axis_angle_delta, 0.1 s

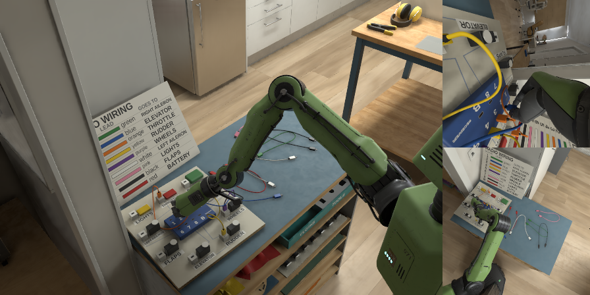R 570 -439 952, 38 -59 -72, 85 52 2, 1, tips 16 36 124, 16 59 125, 7 45 63, -10 43 56. Base. Camera 617 425 1941, -17 -74 -66, -97 26 -4

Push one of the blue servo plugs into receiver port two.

position: 0.1 -0.1 -0.2; rotation: -0.31 0.95 0.01 0.7; gripper: 0.1; thumb: 0.1 0.9 -0.3; index: 0.1 -0.9 -0.3; middle: 0.0 0.0 0.0; ring: 0.0 0.0 0.0
base: 0.0 0.0 0.0
